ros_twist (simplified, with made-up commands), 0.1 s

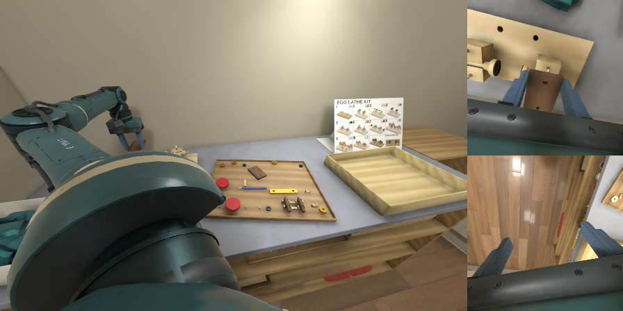R 479 -95 334, 0 0 -100, 0 100 0, 110. L 30 784 150, 0 0 -100, -93 37 0, 51. Base. Head 57 34. Camera 77 74 494, 45 69 -57, 84 -54 0

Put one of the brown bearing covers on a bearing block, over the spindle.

right_twist: {linear: {x: 0.000, y: 0.000, z: 0.000}, angular: {x: 0.00, y: 0.00, z: 0.00}}
right_gripper: {position: 0.110}
left_twist: {linear: {x: -0.008, y: -0.002, z: -0.084}, angular: {x: 0.00, y: 0.00, z: 0.00}}
left_gripper: {position: 0.041}
cmd_vel: {linear: {x: 0.000, y: 0.000}, angular: {z: 0.00}}
head: {pan: 0.00, tilt: 0.00}
